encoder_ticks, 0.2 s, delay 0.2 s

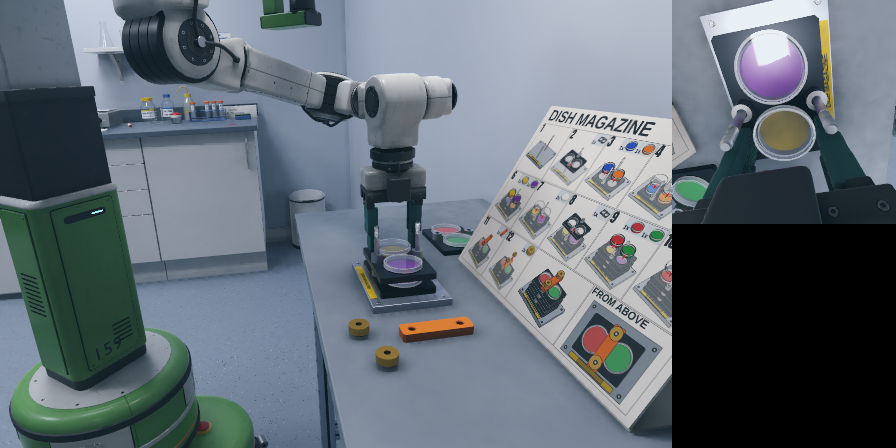R joints -85 75 96 123 -74 -93 13, 638 128 66, 0 0 -100, -78 -63 0, 58. Torso joints 403. Base. Camera 922 -524 333, -49 81 -31, 86 50 -4
1077,2899,3142,3447,1207,986,2199,58,403,0,0,2048

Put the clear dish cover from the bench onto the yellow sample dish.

1078,2903,3153,3446,1210,997,2197,54,403,0,0,2048
